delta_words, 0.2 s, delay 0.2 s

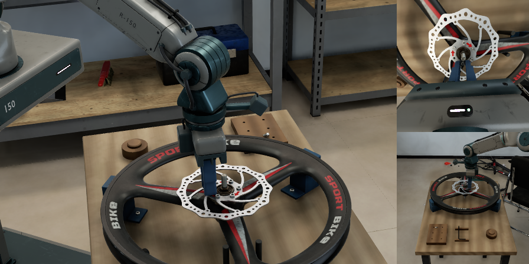R -11 638 922, 1 100 0, 15 0 -99, 13. Camera 745, -2 50 86, 100 5 0

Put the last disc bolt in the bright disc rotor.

R up 40 away 1 cw 1
